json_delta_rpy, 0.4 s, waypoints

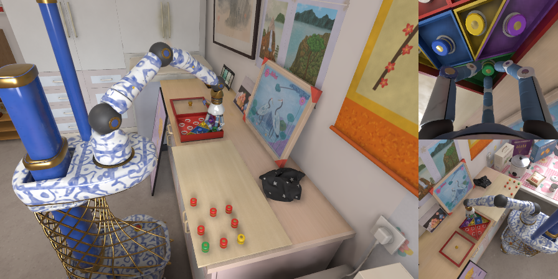R 559 256 40, 1 0 -100, 100 1 1, 28, tips 0 -22 147, 19 11 146, -19 10 147. Base. Camera 223 -821 723, 22 79 -56, 97 -25 4

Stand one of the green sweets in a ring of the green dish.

{"arm": {"position": {"x": -0.5, "y": -0.7, "z": 5.8}, "grip": 0.22, "thumb": {"thumb_x": 0.0, "thumb_y": -0.2, "thumb_z": 0.0}, "index": {"index_x": 0.8, "index_y": 0.6, "index_z": 0.1}, "middle": {"middle_x": -2.0, "middle_y": 1.0, "middle_z": 0.0}}, "base": {"forward": 0.2, "left": 0.1, "turn_left": 0.0}}
